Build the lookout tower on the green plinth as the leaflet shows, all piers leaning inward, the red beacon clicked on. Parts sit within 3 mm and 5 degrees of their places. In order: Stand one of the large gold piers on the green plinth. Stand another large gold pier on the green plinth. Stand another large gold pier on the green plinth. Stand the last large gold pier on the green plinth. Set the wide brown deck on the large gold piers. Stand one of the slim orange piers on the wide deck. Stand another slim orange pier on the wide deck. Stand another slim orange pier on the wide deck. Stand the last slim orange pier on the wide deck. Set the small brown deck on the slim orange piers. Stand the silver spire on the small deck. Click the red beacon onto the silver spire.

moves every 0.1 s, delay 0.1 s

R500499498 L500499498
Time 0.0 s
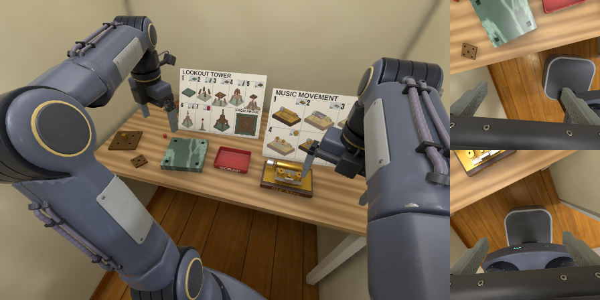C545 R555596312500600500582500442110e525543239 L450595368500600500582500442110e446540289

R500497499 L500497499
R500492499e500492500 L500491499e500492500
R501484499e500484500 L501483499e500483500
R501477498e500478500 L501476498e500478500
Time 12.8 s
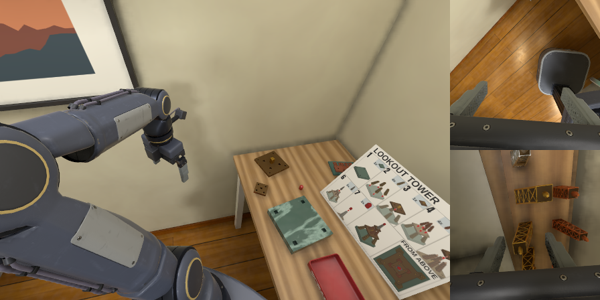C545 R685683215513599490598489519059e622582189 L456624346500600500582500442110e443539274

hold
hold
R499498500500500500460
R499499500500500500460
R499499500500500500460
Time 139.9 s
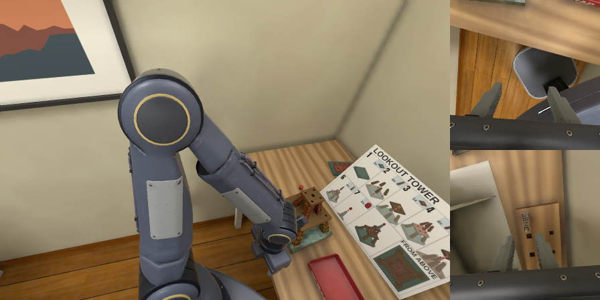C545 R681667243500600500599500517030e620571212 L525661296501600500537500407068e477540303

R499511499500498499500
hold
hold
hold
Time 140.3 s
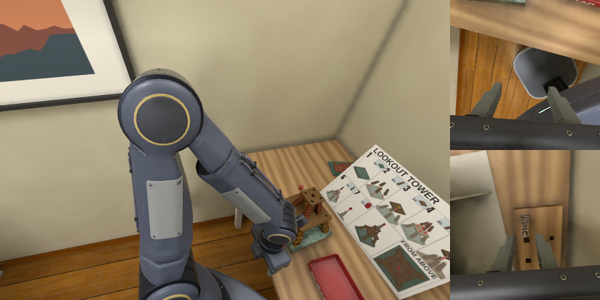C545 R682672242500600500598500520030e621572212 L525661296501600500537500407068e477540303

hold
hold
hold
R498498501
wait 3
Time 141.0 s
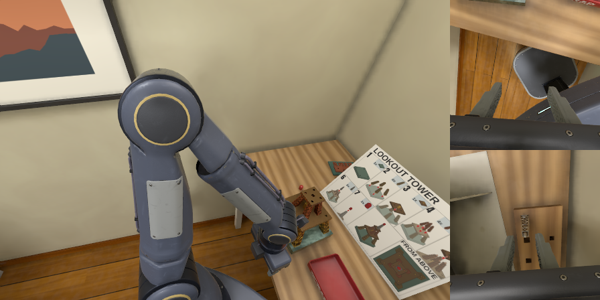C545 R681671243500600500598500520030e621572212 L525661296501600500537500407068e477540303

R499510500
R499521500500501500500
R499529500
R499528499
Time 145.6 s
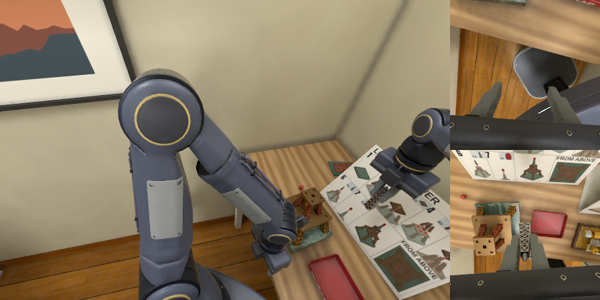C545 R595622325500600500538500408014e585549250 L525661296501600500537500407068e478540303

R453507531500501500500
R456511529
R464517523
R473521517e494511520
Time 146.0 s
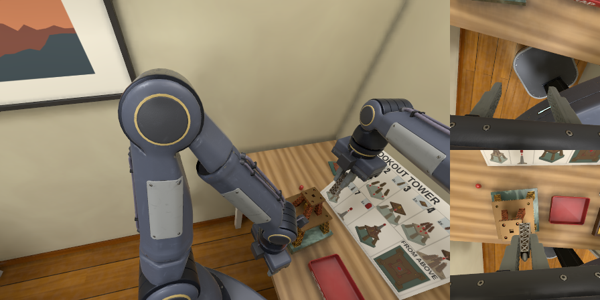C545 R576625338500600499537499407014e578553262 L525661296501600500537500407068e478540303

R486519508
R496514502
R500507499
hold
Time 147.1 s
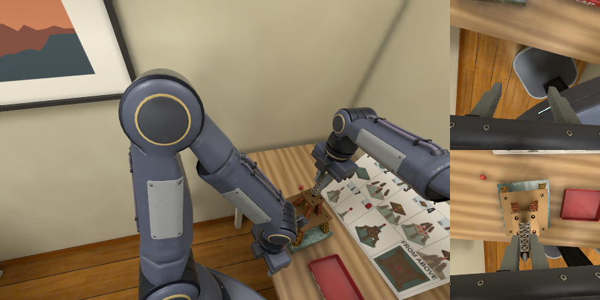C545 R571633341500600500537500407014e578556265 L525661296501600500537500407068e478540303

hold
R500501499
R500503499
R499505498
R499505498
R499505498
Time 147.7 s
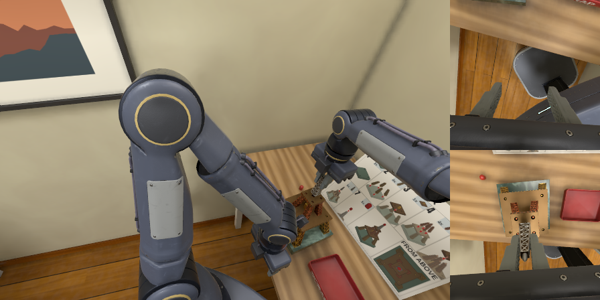C545 R571635341500600500537500407014e578556265 L525661296501600500537500407068e478540303

R500505499
R500506499
R500506499
R500505499
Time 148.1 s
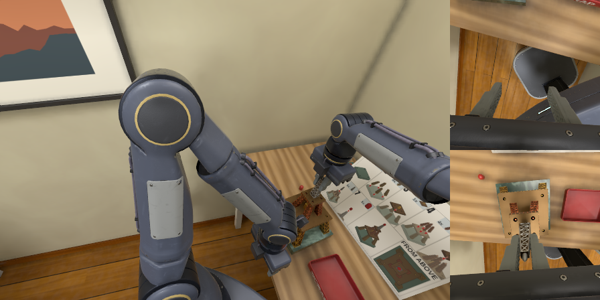C545 R571637341500600500537500407014e578556266 L525661296501600500537500407068e478540303

hold
hold
R500501499500500500512
hold
hold
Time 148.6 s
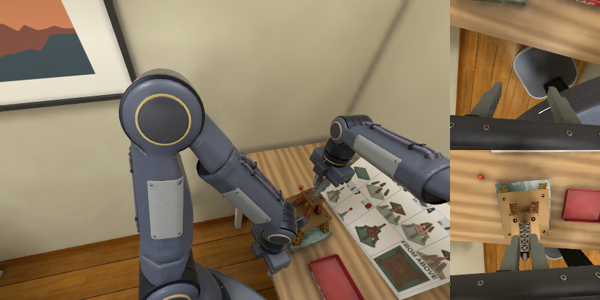C545 R571638341500600500537500407014e579557266 L525661296501600500537500407068e478540303

hold
hold
hold
R499497499 L500499501500500500468
R499487499 L504500511500501499500
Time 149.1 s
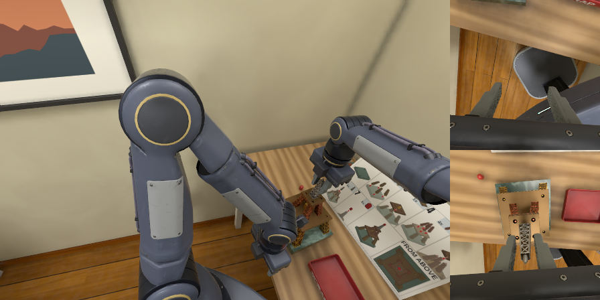C545 R571638341500600500537500407026e579557266 L525661296501600500537500407068e478540303

R500475498 L508501524500502497500
R502462496 L513501538501503495500
R506459491 L516501547501503495500
R517470479 L518502551502504494500
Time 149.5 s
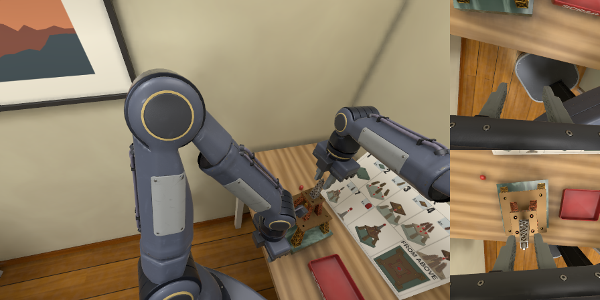C545 R572627340500600500537500407026e578553262 L530661307505600500534498406038e477543308

R527487468 L519502552502504494500
R532507463 L519502551502504494500
R532521463 L520502552502504494500
R530531467 L521503552502504494500
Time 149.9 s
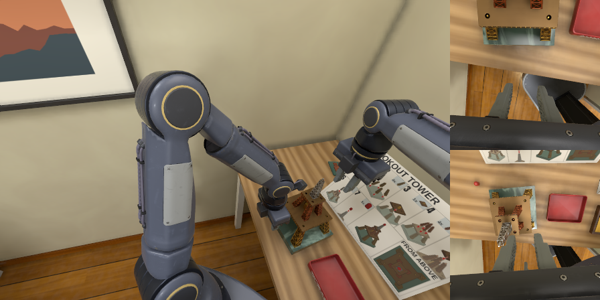C545 R583624328500600500537500407026e583549250 L537663329513599501528497404036e478547318

R528534470 L523503551502504494500
R527536472 L525504550502504494500
R526537472 L527505548503504494500
R526538472 L531507546503504494500
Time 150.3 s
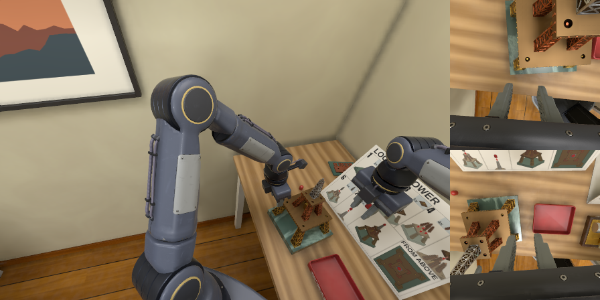C545 R594639316500600500537500407026e588548244 L547664350521598502522497403036e481556328

R525538473 L536509542503504493500
R524537474 L540512537502504493500
R521533477e516508497 L542515533502504494500
R517526481 L544519530502503495500
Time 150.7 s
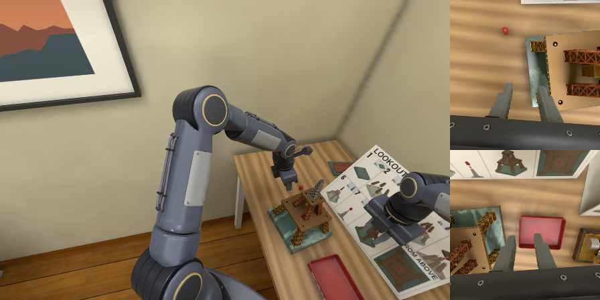C545 R605655305500600500537500407026e594551242 L562669368530595503516498401036e489569339

R511517487 L544521527502502496500
R505508493 L542525525
L539528523
L530530517
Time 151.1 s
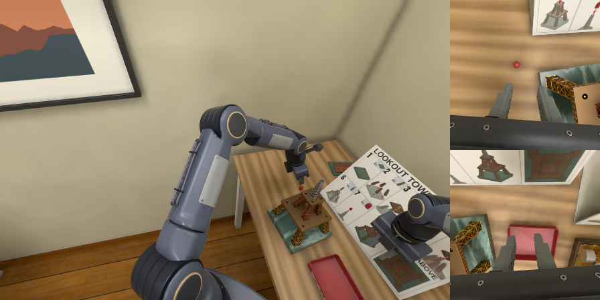C545 R609661301500600500537500407026e596552242 L579679380534594504514499401036e502586345

L520529511
L510523504
L503514500
L500506499
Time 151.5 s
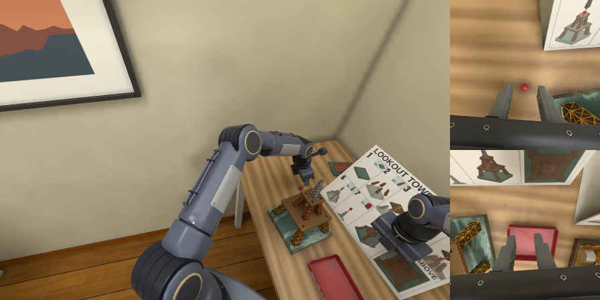C545 R609661301500600500537500407026e596552241 L586690384534594504514499401036e507597346

L499502499
hold
hold
hold
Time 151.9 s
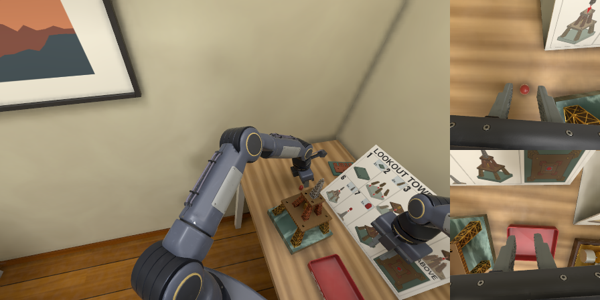C545 R609661301500600500537500407026e596552242 L586691384534594504514500401036e508597346

hold
hold
L500498498
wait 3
L498508499
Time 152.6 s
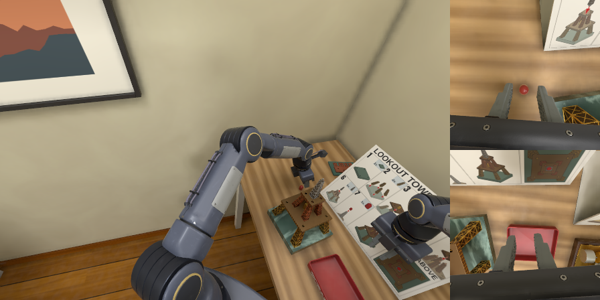C545 R609661301500600500537500407026e596552242 L587691384534594504514500401036e508597346

L497517499
L497523499
L499521500
L499517500
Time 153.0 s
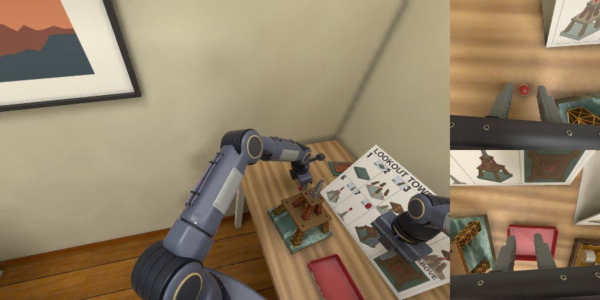C545 R609661301500600500537500407026e596552242 L586698383534594504514500401036e509602347

L499511500
L499505499
hold
hold
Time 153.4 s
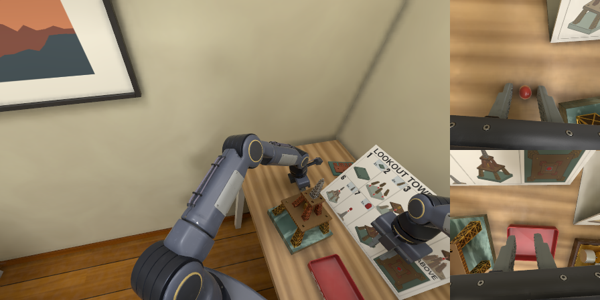C545 R609661301500600500537500407026e596552242 L586702384534594504514500401036e509604347

L500499499500500500464
hold
hold
L499499499
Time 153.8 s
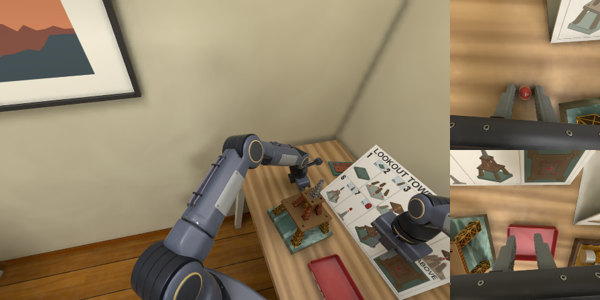C545 R609661301500600500537500407026e596552242 L586702384534594504514500401017e509604347

hold
hold
L499497499
L499487498
L498474497
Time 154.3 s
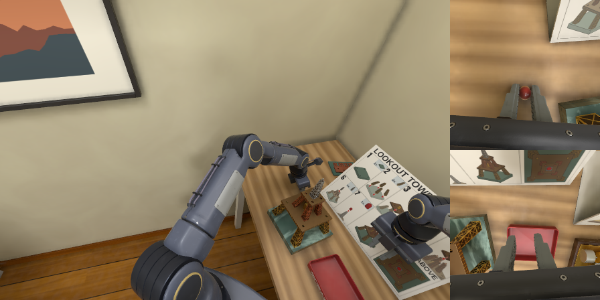C545 R609661301500600500537500407026e596552242 L586701383534594504514500401017e509603347

L497459493
L495450488500501500500
L495446484e485461492
L494445482
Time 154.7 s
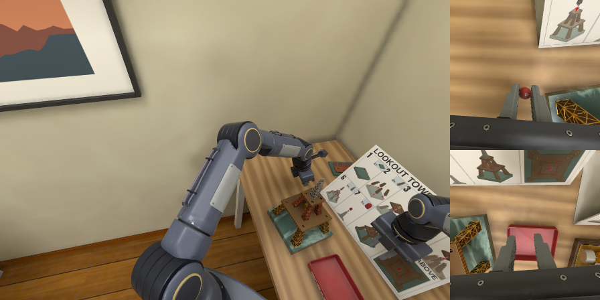C545 R609661301500600500537500407026e596552242 L585682379534594505513500401017e504588344

L493446482
L493446482
L494446482
L494445482
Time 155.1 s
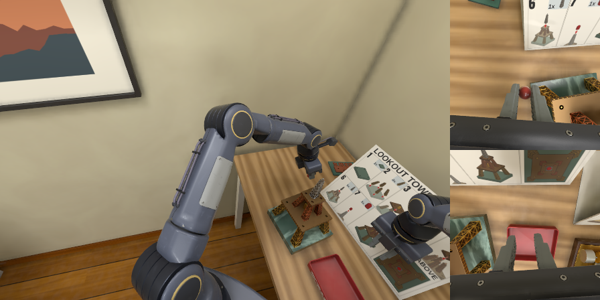C545 R609661301500600500537500407026e596552242 L582660372534594505513500401017e498572338

L494445482
L493446482500501500500
L493446481
L492448479
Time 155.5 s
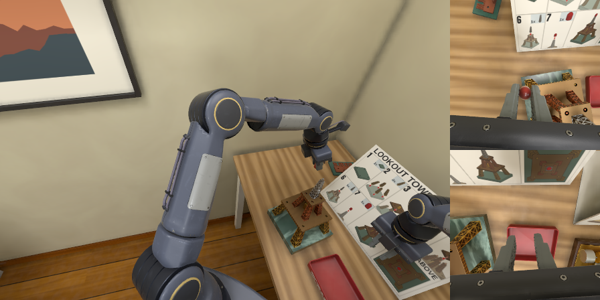C545 R609661301500600500537500407026e596552242 L580638365534594504512500401017e491560331

L492449475
L490452470
L487462463
L484473458
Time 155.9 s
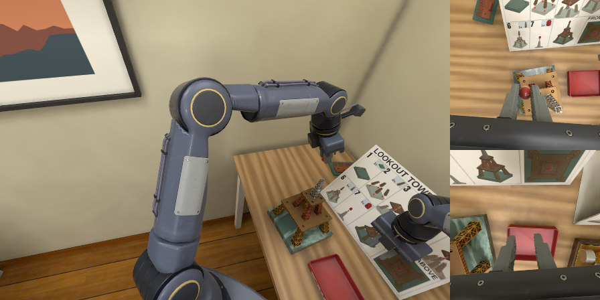C545 R609661301500600500537500407026e596552242 L576619353534594504512500401017e484551321

L485494461
L489512470
L494518484
L498514494
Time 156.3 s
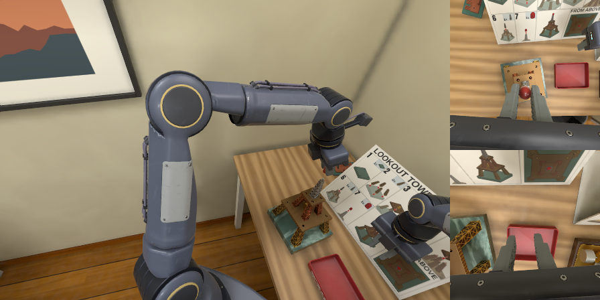C545 R609661301500600500537500407026e596552242 L572620341534594504512500401017e478547316

L499507499
L499503499
hold
L499499499
hold
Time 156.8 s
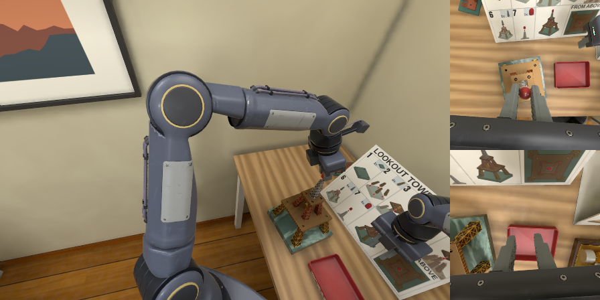C545 R609661301500600500537500407026e596552242 L571623341534594504512500401017e479547317

L499502499
L500504499
L500506500
L499505500
L498506499
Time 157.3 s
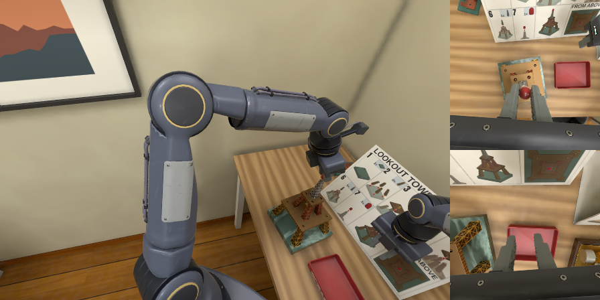C545 R609661301500600500537500407026e596552242 L572624341534594504512500401017e479547317

L499505499
L499505499
L499505500
hold
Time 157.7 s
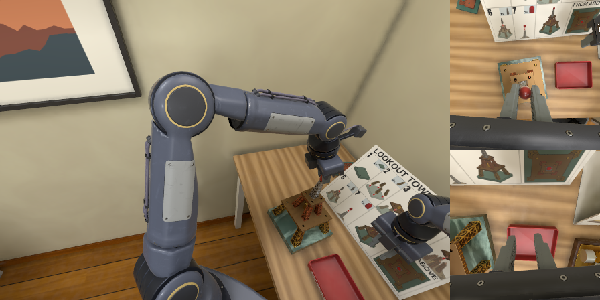C545 R609661301500600500537500407026e596552242 L572627341534594504512500401017e480548318

L499501499
hold
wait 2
L498504499
L498506499
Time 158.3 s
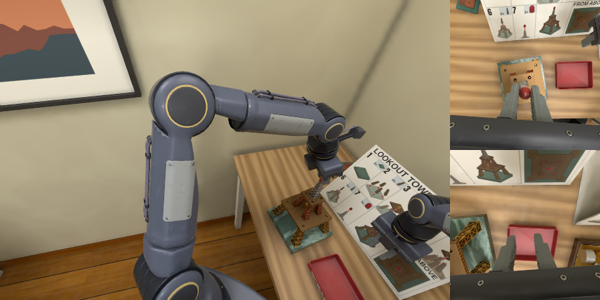C545 R609661301500600500537500407026e596552242 L572627341535594504512500401017e480548318

L498509499
L499510500
hold
L498509499
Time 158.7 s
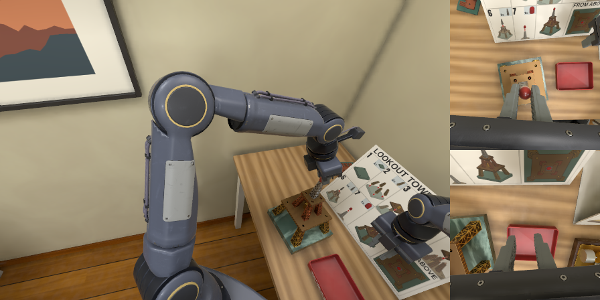C545 R609661301500600500537500407026e596552242 L572627341536593505512500401017e480548318

hold
hold
L498502499
L498497499
L499496499
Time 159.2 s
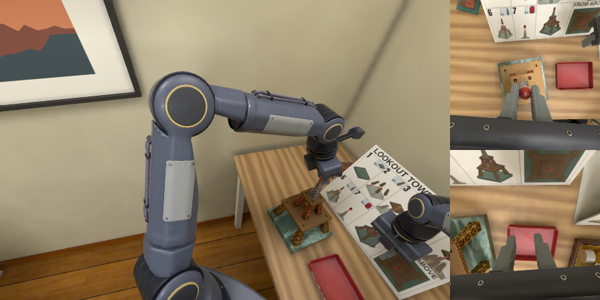C545 R609661301500600500537500407026e596552242 L572627341534594504512500401017e480548318

L499496499
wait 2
L499499499
hold
L499500499
L499502499
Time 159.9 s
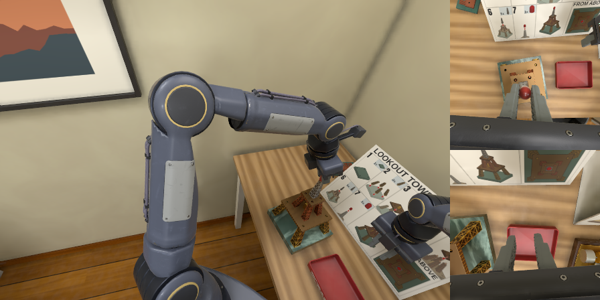C545 R609661301500600500537500407026e596552242 L571626341534594504512500401016e479547317

L499503499
L499502499500500500513
hold
hold
